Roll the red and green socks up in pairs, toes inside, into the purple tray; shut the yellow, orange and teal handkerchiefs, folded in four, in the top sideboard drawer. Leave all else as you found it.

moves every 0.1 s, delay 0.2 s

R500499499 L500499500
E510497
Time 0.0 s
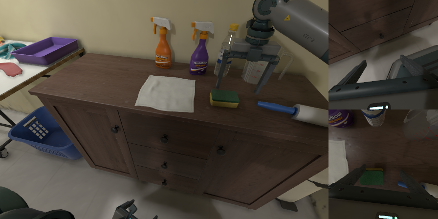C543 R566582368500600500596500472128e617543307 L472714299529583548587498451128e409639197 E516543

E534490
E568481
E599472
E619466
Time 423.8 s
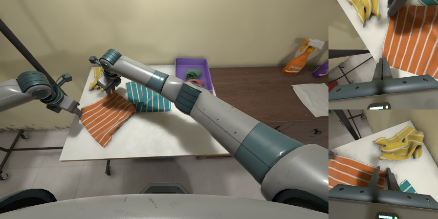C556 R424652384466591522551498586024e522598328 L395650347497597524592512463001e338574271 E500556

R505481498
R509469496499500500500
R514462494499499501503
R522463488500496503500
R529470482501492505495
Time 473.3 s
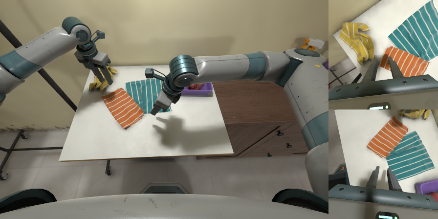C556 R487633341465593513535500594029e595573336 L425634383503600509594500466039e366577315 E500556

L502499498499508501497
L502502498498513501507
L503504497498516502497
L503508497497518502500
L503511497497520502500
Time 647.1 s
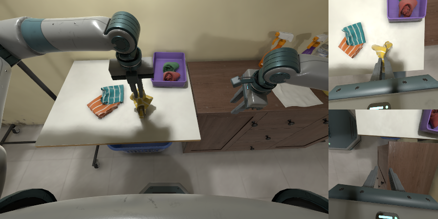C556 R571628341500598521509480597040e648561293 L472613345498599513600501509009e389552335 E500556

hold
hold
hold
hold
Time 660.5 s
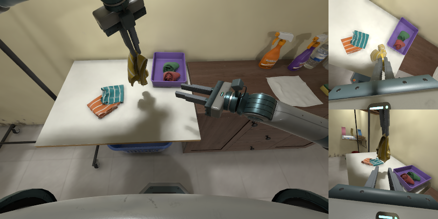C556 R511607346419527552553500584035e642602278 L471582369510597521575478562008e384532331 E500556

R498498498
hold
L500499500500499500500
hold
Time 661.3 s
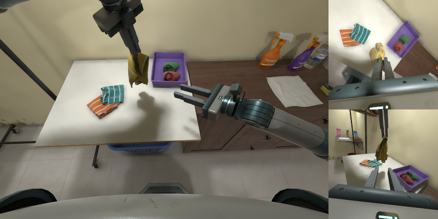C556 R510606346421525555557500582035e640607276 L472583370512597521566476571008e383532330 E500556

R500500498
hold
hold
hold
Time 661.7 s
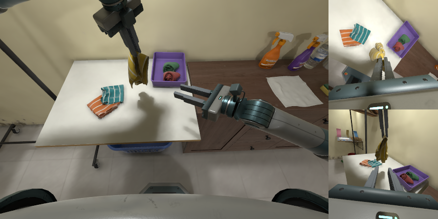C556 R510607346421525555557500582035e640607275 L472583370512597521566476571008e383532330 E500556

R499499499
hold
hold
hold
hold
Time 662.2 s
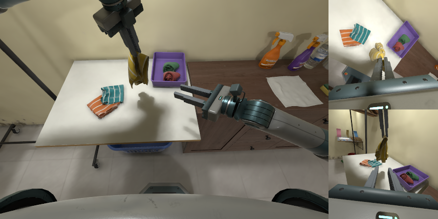C556 R510607346421525555557500582035e640607276 L472583370512597521566476571008e383532330 E500556

hold
hold
hold
hold
hold
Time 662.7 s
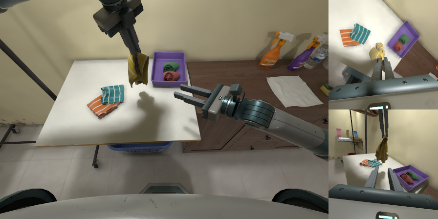C556 R510607346421525555557500582035e640607276 L472583370512597521566476571008e383532330 E500556

hold
hold
hold
R496499501500501500503 L499499499500497500500
R493498504500502501500 L499499500500493500500
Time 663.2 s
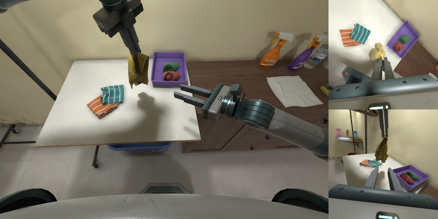C556 R510607346421525555557500582035e640607276 L472583370512597521566476571008e383532330 E500556

R488498508501504501494e483516511 L499498500500488500500
R484498512501505501500e476521514 L499497501500485500500
R481497513501506500500e470525517 L499497501500483500500
R481497514500506500500 L498497502500482500500
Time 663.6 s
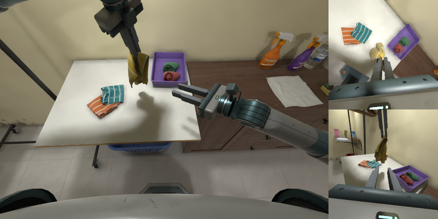C556 R507606348422524558560500580032e635612278 L471582370510597522557476578008e385531331 E500556

R481497514500506501500 L498498501500482500500
R481498514501506501497 L498497501500482500500
R481498514501507501500 L499497501501482500500
R481497513501507500500 L499497501501482500500
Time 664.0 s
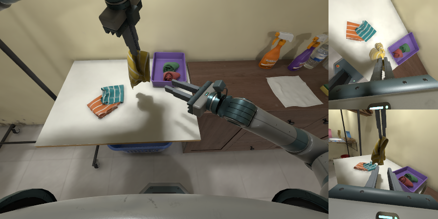C556 R500606354426523564566500576029e624620284 L471582371505597523539477589008e387529332 E500556

R481497513501507500500 L499497501500482500500
R482497513501506500500 L499497501500483500500
R484498511500505501500 L499498500500485500500
R488498509500504501500 L499498500500489500500
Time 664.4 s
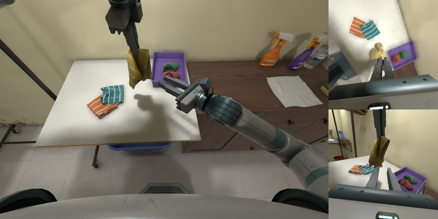C556 R494605359432522570571500570029e612628288 L471581372500597524518476595008e390527333 E500556

L499498499500493500500
L500498499
R499499499
hold
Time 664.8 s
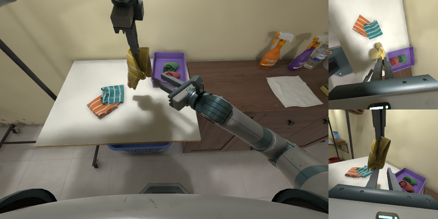C556 R491605361434522572574500568029e606631289 L471581372497597524508476597008e392527333 E500556

hold
hold
hold
hold
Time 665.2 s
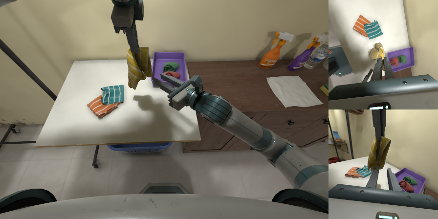C556 R491605361434522572574500568029e606631289 L471581372497597524508476597008e392527333 E500556

hold
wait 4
R498500502500500500503
R495501504
R491503508500500500496
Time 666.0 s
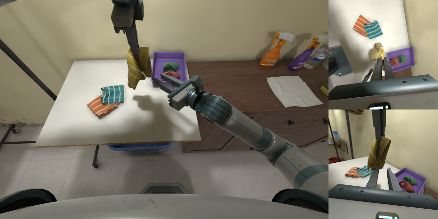C556 R491605361434522572574500568030e605631289 L471581372497597524508476597008e392527333 E500556

R488504511500500500495
R487504513
R486504513
R486504513
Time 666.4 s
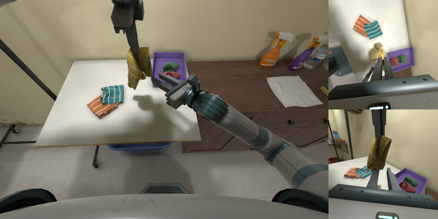C556 R487607365434522572574501568027e602632292 L471581372497597524508476597008e392527333 E500556

R487504513
R489503511
R491502508500501500485
hold
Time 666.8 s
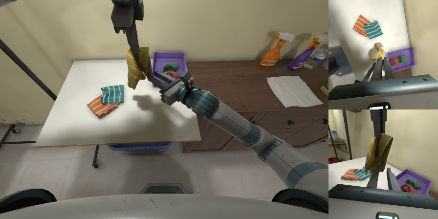C556 R483608370434522572574501568027e597632294 L471581372497597524508476597008e392527333 E500556

R497500500
hold
hold
R500499499
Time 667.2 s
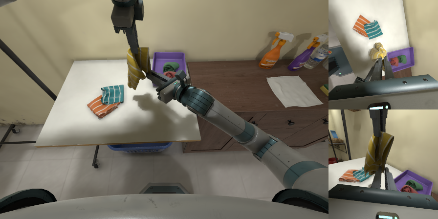C556 R481609371434522572574501567012e595633295 L471581372497597524508476597008e392527333 E500556

R500499499501500500494
R500499499501500500494
hold
R500499498500500500495
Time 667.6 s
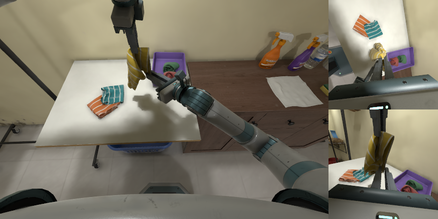C556 R481609371434521572574500567002e595633295 L471581372497597524508476597008e392527333 E500556

hold
hold
R500499499
hold
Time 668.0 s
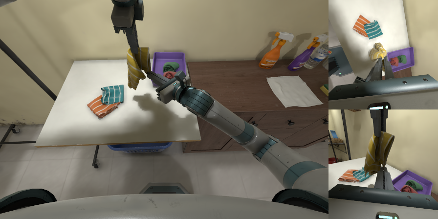C556 R481609371434521572574500567002e595633295 L471581372497597524508476597008e392527333 E500556

hold
hold
hold
R501499499
R501498500
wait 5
L500499499500500500518
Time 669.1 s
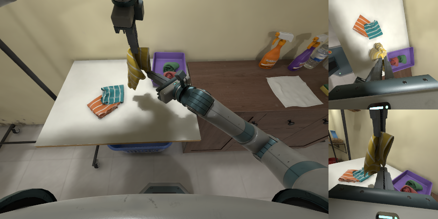C556 R481608371434521572574500567002e595633295 L471581372497597524508476597008e392527333 E500556

hold
hold
hold
R501499498500500499500 L499499498500501500481
R503495497500499497500 L497496498500504500500
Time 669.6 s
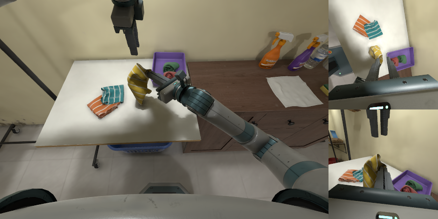C556 R481608371434521572574500567002e595633295 L471581372497597524508476597026e392527333 E500556

R505490496500499495500 L493492499500508501492
R508483495500498491500 L487487499499514502500e489494493
R511478494500498488500 L483484499499519503509
R512475494501498486500 L481483499498522504500
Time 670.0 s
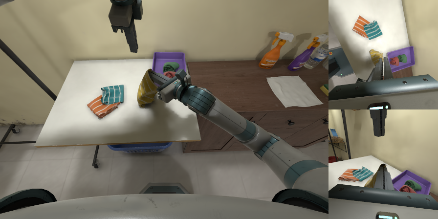C556 R482607371435524572574497568002e597630298 L469579372498597524514477596014e389526332 E500556

R513476493500498485500 L482485499498522504507
R512478494500498485500 L484489499499522504500
R512479495500498486500 L486493499499522503500
R510480496500498487500e504463529 L488496499501523503500
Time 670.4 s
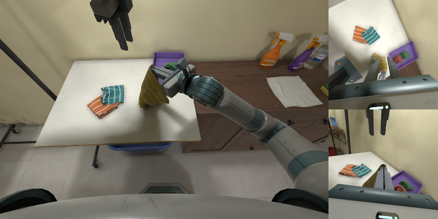C556 R486599369438534571571485569002e600618310 L463574372500598522539480590030e384525329 E500556

R510481497500498487500e503464527 L489499498502523503500
R510483497500498488500e502466524 L489501498503523503500
R510483497501498488500e501468521 L490502497503523503500
R509484497501499488500e499469520 L490502497504522503500
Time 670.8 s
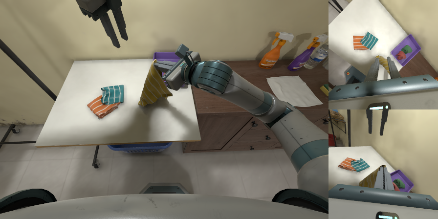C556 R490592368442543569566474571002e601606319 L458573372502597523563481575030e379526326 E500556

R509484497500499488500 L491503496504522503500
R508485497500499488500 L490504496504522502500
R508485497500498488500 L491505496503523502500
R508486498500498489500 L491505496503523502500
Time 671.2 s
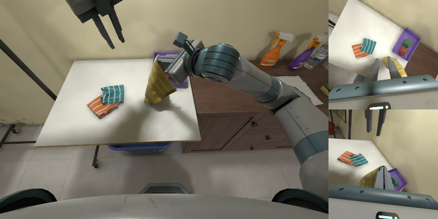C556 R493587367448551569560465572002e600595326 L455575372506596526582480554030e373529323 E500556

R508486498500498489500 L492506495503523503500
R508487498500499488500 L493506495504522503500
R508487497501499488500 L494506495504522503504
R508487497501499488500 L494507495503522503500e488508491
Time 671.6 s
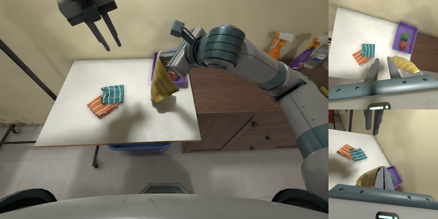C556 R496582367454557568553457573002e599585331 L452577370511596528594481528030e368533319 E500556

R508486498501498489500 L494507494503523503500e487508490
R507486498500498489500 L495508494503523502497e488508490
R507487498500498488500e498465509 L496508494504523502500
R507487497500499488500e500457509 L497508493504523502500
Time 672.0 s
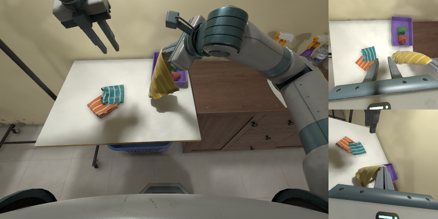C556 R499578366461563568545449573002e597575335 L449579369515595528599484501034e364535315 E500556

R507487497500499488500e503451507 L498508493504522503500
R507487497500499488500e504449505 L499508493504521502500
R507487497500498488500e504449503 L500508493506520501500
R507487498500498488500e502452501 L502510492510518497500
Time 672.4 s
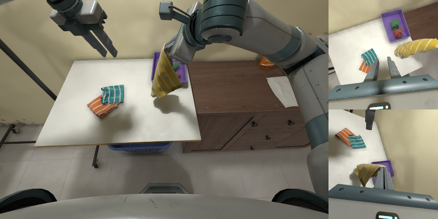C556 R501574366470568567536443574002e597559338 L448583367520594528595487473031e360538312 E500556

R507487497500498488500e500452499 L504511491513516494500
R506486497500498488500e498453498 L506511489516514492500
R506487497500499488500e495458498 L509512487517513491500
R506488498500499488500e494460497 L512514486517513490500
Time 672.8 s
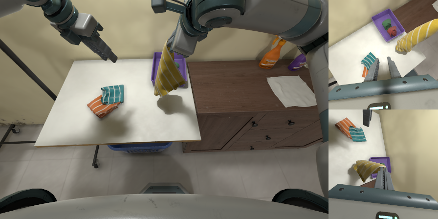C556 R503569365479572567525438574002e597541338 L449587364532588535586489450031e353545305 E500556

R506488498500498488500e493460495 L514515485516514490500
R506488498501498488500e493457493 L516516484516514490500
R506488497501498488500e492458492 L518516483516514490500
R506488497500498488500e490464493 L520517482517513490500
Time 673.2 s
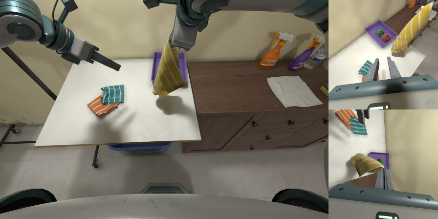C556 R505565365488574567515435575002e595526336 L453592361546577544576491436031e345553294 E500556

R506488497500499488500e490466493 L520517482516513491500
R505490498500499490500e491471493 L518514483514511492500
R504492498500499492500e492476494 L514511487511509494500
Re496486496 L509506492
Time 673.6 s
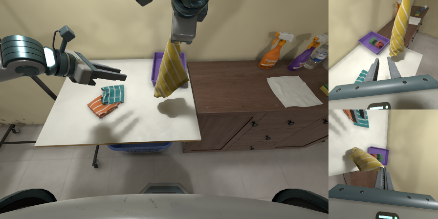C556 R506561365498574567503433574002e591513334 L460599354563560549563498423031e341561285 E500556

hold
L503500498501501499500
hold
hold
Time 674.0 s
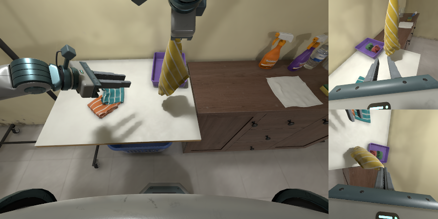C556 R507561365501575566500434575002e590510333 L462601353567555550560500420031e340563283 E500556

hold
hold
hold
L502499499
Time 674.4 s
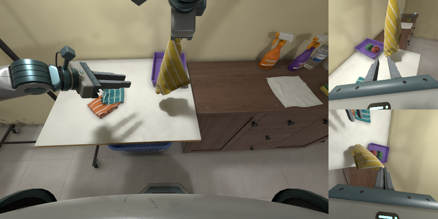C556 R507561365501575566500434575002e590510333 L462601353567555550559500420031e340563282 E500556

R502500498 L503499499
hold
hold
hold
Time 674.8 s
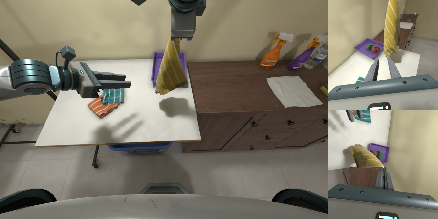C556 R507561365501575567500433575002e590510333 L462601353567555550559500420031e340563283 E500556

hold
hold
hold
hold
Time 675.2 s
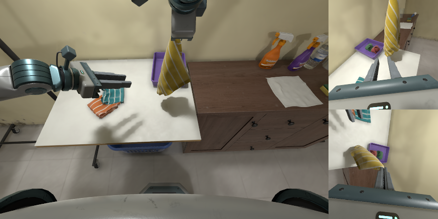C556 R507561365501575567500433575002e590510333 L462601353567555550559500420031e340563283 E500556

hold
hold
hold
hold
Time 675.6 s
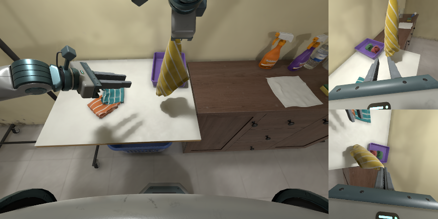C556 R507561365501575567500433575002e590510333 L462601353567555550559500420031e340563283 E500556

hold
hold
hold
hold
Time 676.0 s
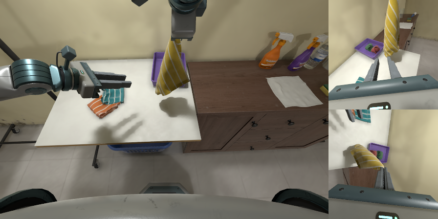C556 R507561365501575567500433575002e590510333 L462601353567555550559500420031e340563283 E500556

hold
hold
hold
hold
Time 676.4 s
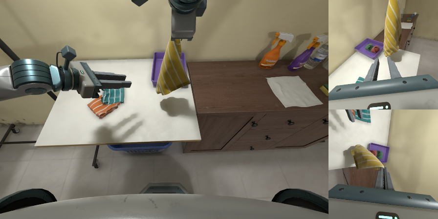C556 R507561365501575567500433575002e590510333 L462601353567555550559500420031e340563283 E500556

hold
hold
hold
hold
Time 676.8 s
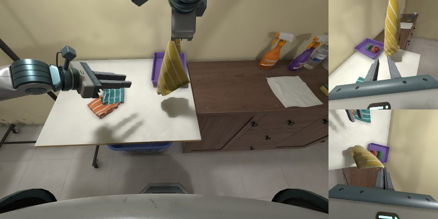C556 R507561365501575567500433575002e590510333 L462601353567555550559500420031e340563283 E500556

hold
hold
hold
hold
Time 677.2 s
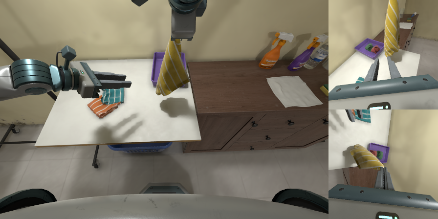C556 R507561365501575567500433575002e590510333 L462601353567555550559500420031e340563283 E500556

hold
hold
hold
hold
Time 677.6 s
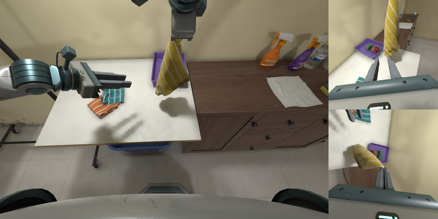C556 R507561365501575567500433575002e590510333 L462601353567555550559500420031e340563283 E500556

hold
hold
hold
hold
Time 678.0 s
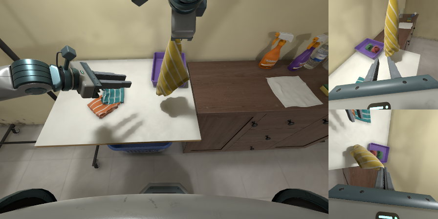C556 R507561365501575567500433575002e590510333 L462601353567555550559500420031e340563283 E500556

hold
hold
hold
hold
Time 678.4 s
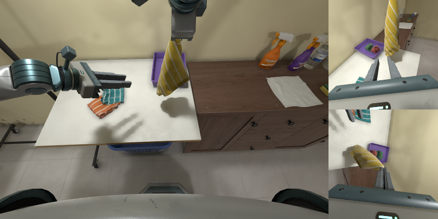C556 R507561365501575567500433575002e590510333 L462601353567555550559500420031e340563283 E500556

hold
hold
hold
hold
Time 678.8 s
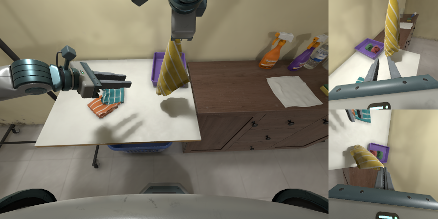C556 R507561365501575567500433575002e590510333 L462601353567555550559500420031e340563283 E500556

hold
hold
hold
hold
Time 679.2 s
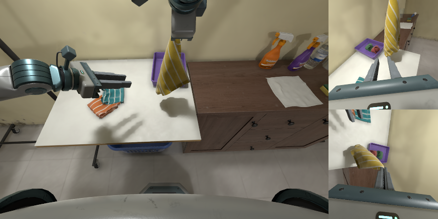C556 R507561365501575567500433575002e590510333 L462601353567555550559500420031e340563283 E500556

R501499499500502502500
R501499500500506505500
R501499501499510508500
R501499501498513511500
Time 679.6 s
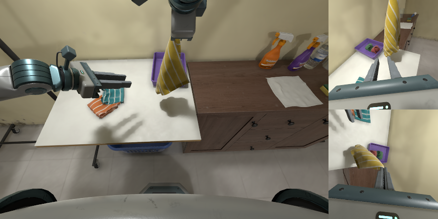C556 R507561365501575566504434575002e590510333 L462601353567555550559500420031e340563283 E500556

R500499501497514512500
R500499501497515513500
R500499501497515513500
R500499501497516513500
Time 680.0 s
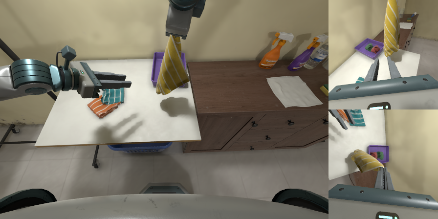C556 R507561366501577564525438574002e590512334 L462601353567555550559500420031e340563283 E500556

R501499501497516513500
R500499501497516513500
R500499501497515513500
R500499501497515513500
